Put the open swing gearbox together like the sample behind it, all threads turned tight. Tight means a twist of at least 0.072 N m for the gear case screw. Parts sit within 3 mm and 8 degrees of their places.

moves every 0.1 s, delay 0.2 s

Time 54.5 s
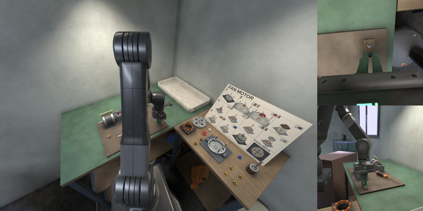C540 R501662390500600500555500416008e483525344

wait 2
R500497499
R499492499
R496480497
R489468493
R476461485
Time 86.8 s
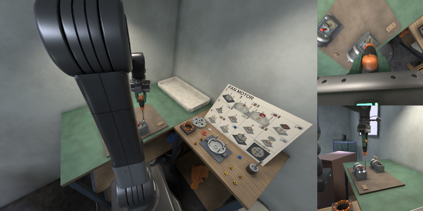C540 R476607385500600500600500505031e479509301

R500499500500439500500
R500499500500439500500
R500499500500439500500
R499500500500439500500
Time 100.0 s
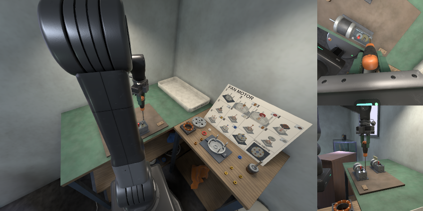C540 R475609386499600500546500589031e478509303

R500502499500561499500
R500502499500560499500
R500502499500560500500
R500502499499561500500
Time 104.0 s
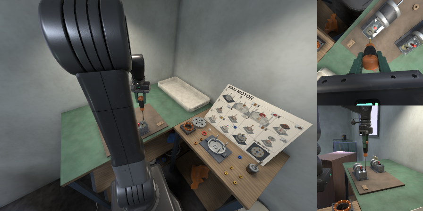C540 R475609386500600500400500509031e478509303

R500502499500524500500
R501502499500549500500
R501502499500560500500
R501502500500560500500
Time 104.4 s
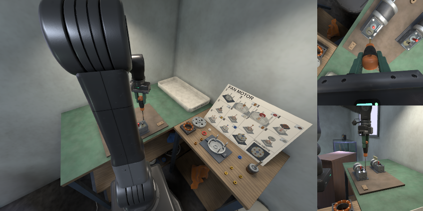C540 R475609386500600500405500531031e478509303

R501502500500560500500
R501503499500561500500
R501503499500561500500
R501503499500560500500
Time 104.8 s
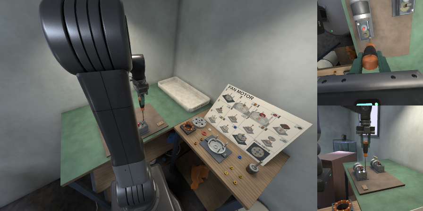C540 R475609386499600500462500593031e478509303

R501503499500560500500
R501502499500561499500
R500503499500561499500
R500503499499561499500
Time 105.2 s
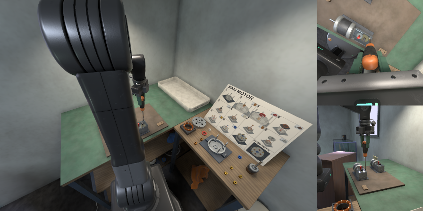C540 R475609386499600500546500589031e478509303

R501503499500560500500
R501502499500560500500
R500502499499561499500
R500503499499561499500
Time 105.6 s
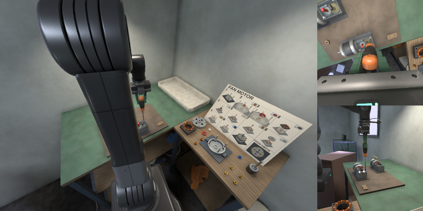C540 R475609385499600501598501522031e479509303

R500502499499561499500
R500502499499560500500
R500502499499560500500
R500503499499561499500
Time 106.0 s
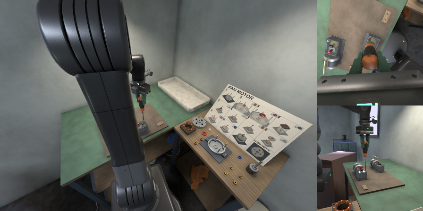C540 R475609385500600501579501439031e478509302

R499502499499561499500
R500502499499556500500
R500498499499536500500
R500495499499511500500
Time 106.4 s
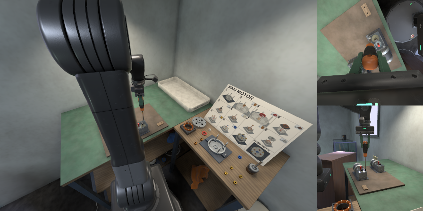C540 R475609385500600500504500400031e478509303

R500494498499478499500
R500497498500453500500
R500499499500442500500
R501499499500440500500
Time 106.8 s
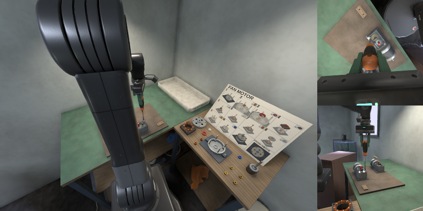C540 R475607385500600500507500400031e478509302

R501499499500439500500
R501499499500439500500
R501500500500439500500
R501500500500439500500
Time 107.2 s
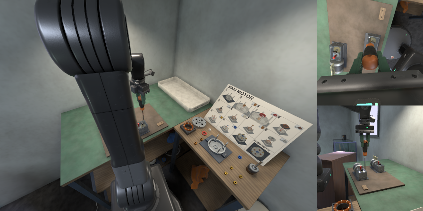C540 R475607385500600500581500442031e479509302

R501500500500439500500
R501499500500439500500
R500499500500439500500
R500499500500439500500
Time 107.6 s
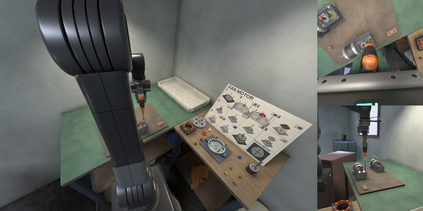C540 R476608385500600500596500527031e479509302

R500500500500438500500
R500500500500438500500
R500499500500439500500
R499499500500439500500
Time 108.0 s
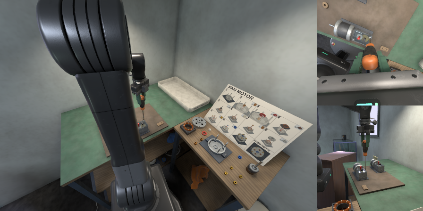C540 R476608386500600500539500592031e479509302

R499499500501439500500
R499500500501439500500
R499499499500439500500
R499499499500439500500
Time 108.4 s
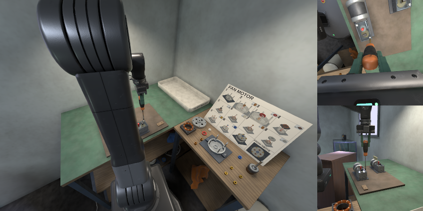C540 R475607386500600500452500588031e478509302

R499499499500439500500
R499500499500444500500
R500504499500470500500
R500507499500498500500
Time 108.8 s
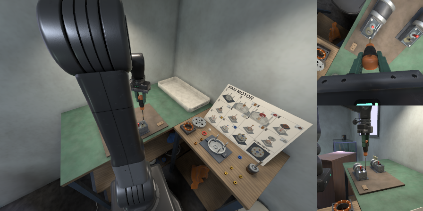C540 R475607386500600500402500519031e478509302

R500506499500507500500
hold
hold
R500502500500522500500
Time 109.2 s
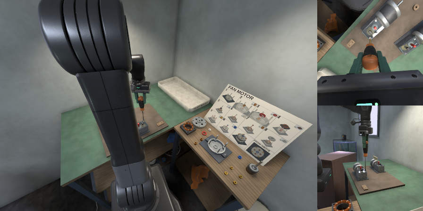C540 R475609386500600500400500508031e478509303

R501502500500544500500
R501502500500554500500
R501502500500555500500
R501502500500555500500
